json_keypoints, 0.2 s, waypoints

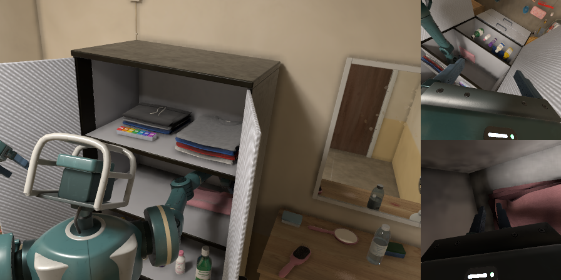R 513 -718 890, 14 -44 -89, -70 60 -40, 24. L 363 187 1213, 11 -62 -78, 61 66 -44, 110. Camera -732 6 1799, 83 -38 -41, -38 -92 8
{"right": {"points": [496.7, -665.6, 996.4, 528.6, -731.1, 898.5, 497.7, -704.8, 880.8]}, "left": {"points": [350.4, 261.6, 1306.2, 403.1, 230.3, 1184.2, 323.6, 144.6, 1241.2]}}

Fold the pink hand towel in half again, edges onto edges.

{"right": {"points": [496.0, -665.5, 996.3, 528.1, -730.9, 898.4, 497.2, -704.7, 880.7]}}
